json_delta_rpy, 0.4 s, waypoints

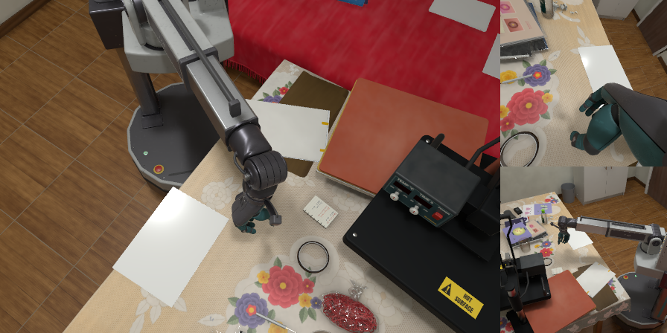R 744 172 136, 14 45 -88, -4 -89 -46, 40, tips 15 20 122, 21 75 123, 4 75 123, -12 75 120, -28 77 107. Camera 1015 82 1014, -44 10 -89, 20 98 0

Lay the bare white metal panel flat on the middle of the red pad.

{"arm": {"position": {"x": 39.1, "y": -108.5, "z": -64.0}, "rotation": {"roll": 3.0, "pitch": 4.2, "yaw": -25.1}, "thumb": {"thumb_x": 0.1, "thumb_y": 0.1, "thumb_z": 0.0}, "index": {"index_x": 0.1, "index_y": 0.2, "index_z": 0.0}, "middle": {"middle_x": 0.0, "middle_y": -0.1, "middle_z": -0.6}, "ring": {"ring_x": 0.0, "ring_y": -0.2, "ring_z": 0.0}, "little": {"little_x": 0.3, "little_y": 0.6, "little_z": -0.3}}}
